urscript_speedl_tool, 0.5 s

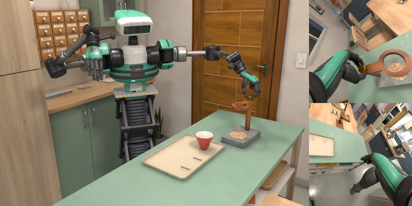R -269 278 1284, 0 100 0, 24 0 -97, 96, tips 15 -12 123, 21 106 124, 4 106 125, -13 107 122, -28 104 102. L 493 444 1414, 0 100 0, -86 0 51, 22, tips 15 -27 124, 24 -64 125, 6 -63 125, -10 -40 62, -21 -40 56. Base. Camera 674, -1 31 95, 100 3 0

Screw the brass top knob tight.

speedl(in_tool([0.000, 0.000, 0.000, 0.00, 0.00, 0.00]), a=5) # right
rq_move(0) # right
set_thumb([0.000, 0.000, 0.000]) # right
set_index([0.000, 0.000, 0.000]) # right
set_middle([0.000, 0.000, 0.000]) # right
set_ring([0.000, 0.000, 0.000]) # right
set_little([0.000, 0.000, 0.000]) # right
speedl(in_tool([0.001, 0.000, 0.000, 0.01, 0.00, 1.24]), a=5) # left
rq_move(238) # left
set_thumb([0.001, -0.002, -0.002]) # left
set_index([0.000, 0.000, 0.000]) # left
set_middle([0.000, 0.000, 0.000]) # left
set_ring([0.000, -0.001, -0.007]) # left
set_little([-0.001, -0.001, -0.004]) # left
set_base([0.000, 0.000, 0.000])
